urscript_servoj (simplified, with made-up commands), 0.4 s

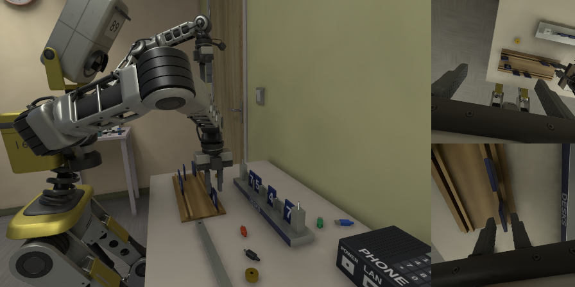R joints 112 32 -124 106 -76 65 -25, 421 -134 76, -1 0 -100, 100 1 -1, 25. L joints 142 19 -126 59 -42 104 -150, 480 180 411, 0 0 -100, 0 -100 0, 110. Torso joints 361. Base. Camera 278 -754 392, 23 94 -26, 97 -25 -4
right: servoj([1.9536, 0.5588, -2.1558, 1.8539, -1.3336, 1.1361, -0.4381])
right: rq_move(198)
left: servoj([2.4813, 0.3383, -2.2074, 1.0338, -0.7339, 1.8215, -2.6206])
left: rq_move(0)
set_torso([0.361])
set_base([0.000, 0.000, 0.0000])

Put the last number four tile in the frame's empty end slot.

right: servoj([1.9345, 0.5543, -2.1636, 1.8506, -1.3536, 1.1184, -0.4313])
